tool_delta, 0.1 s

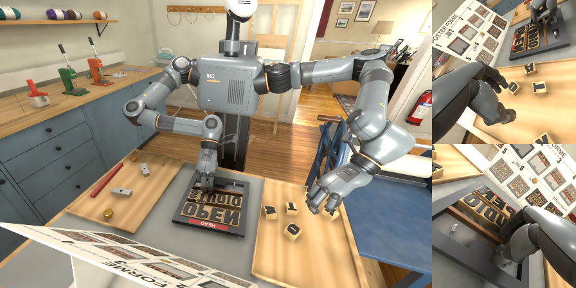R -14 513 499, -2 99 -12, -20 -13 -97, 12, tips 16 32 123, 25 62 125, 6 60 124, -13 42 56. L 305 426 358, 0 100 0, 93 0 37, 47, tips 17 -15 123, 26 -79 125, 6 -78 125, -13 -40 66. Base. Camera 538, 1 55 84, 100 -2 0

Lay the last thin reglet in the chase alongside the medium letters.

R500501498500500500501t500500500i500500500m500504501r500500500 L500500500500500500501t500500500i500500500m500501500r500500500 B500500500
